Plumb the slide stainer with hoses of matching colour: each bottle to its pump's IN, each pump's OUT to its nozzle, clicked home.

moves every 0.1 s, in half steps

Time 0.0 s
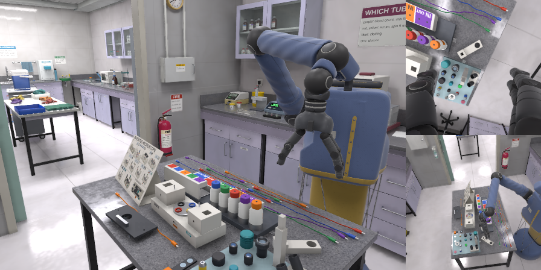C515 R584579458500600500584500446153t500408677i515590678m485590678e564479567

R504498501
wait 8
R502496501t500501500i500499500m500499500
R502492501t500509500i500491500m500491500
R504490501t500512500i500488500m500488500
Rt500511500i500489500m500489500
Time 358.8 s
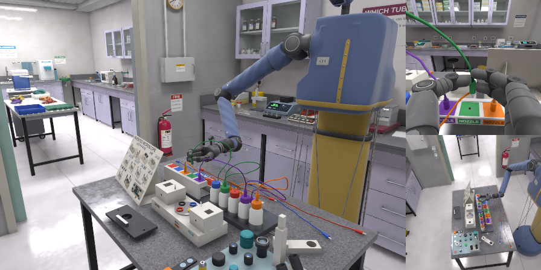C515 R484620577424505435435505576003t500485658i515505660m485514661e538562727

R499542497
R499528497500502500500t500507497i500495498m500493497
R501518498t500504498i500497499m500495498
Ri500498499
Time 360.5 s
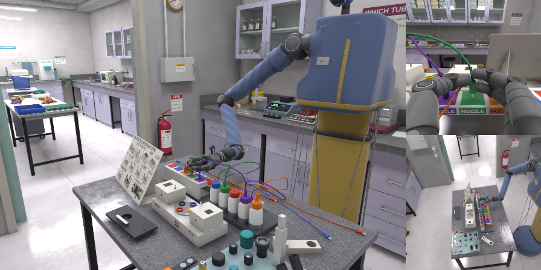C515 R484630574423505437437505578003t500484659i515505660m485514661e542570721

R499500497
R499500497
R499502497
hold
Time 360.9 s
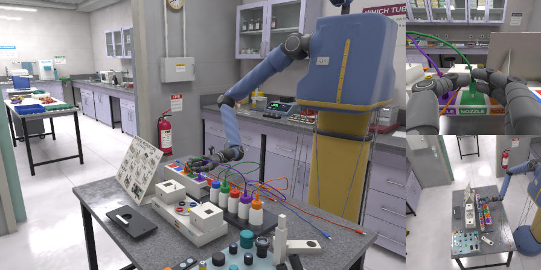C515 R484631574423505437437505578003t500484659i515505660m485514661e542571721

R501500498
R501502498
R501502498t500506497i500496498m500494497
Ri500495497m500493497
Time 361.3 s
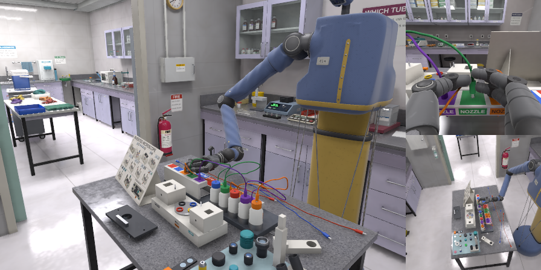C515 R483631574423505437437505578003t500484659i515505660m485514661e542571720

Rt500507497
Rt500508496i500494496m500492496
Rt500510495i500493496m500491496
R505502503t500513493i500490494m500488494
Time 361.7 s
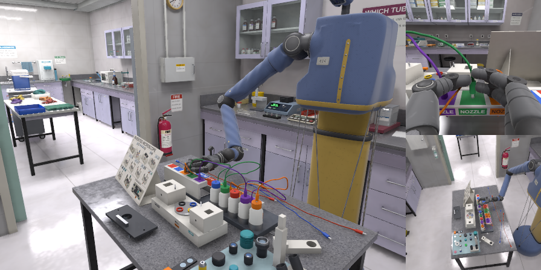C515 R483631574423505437437505578002t500485659i515505660m485514661e542571720

R510506507t500513492i500489493
R512506508t500513492m500487493
R512508508e500498500
R510508507m500487493
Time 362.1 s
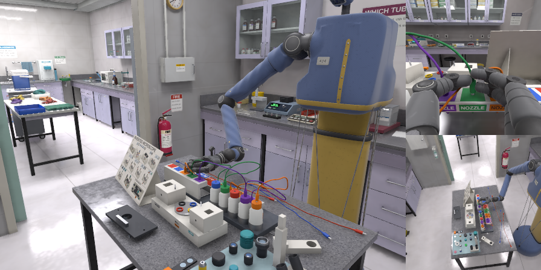C515 R484632575423505437437505578001t500485658i515504660m485514661e542571720

R508506506
R508506506
hold
hold
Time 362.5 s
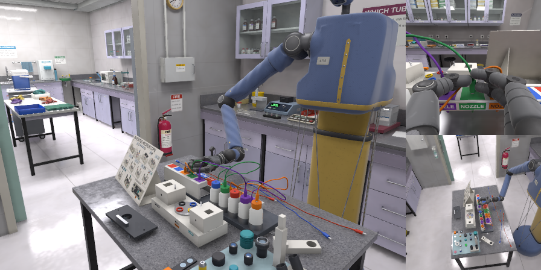C515 R485632575422504437437506578001t500485659i515504660m485514662e542571720

Rt500511494i500492496m500489494
Rt500509496i500494497m500491495
R505508503t500506497i500496498m500493496
R505512503t500504498i500497499m500495497
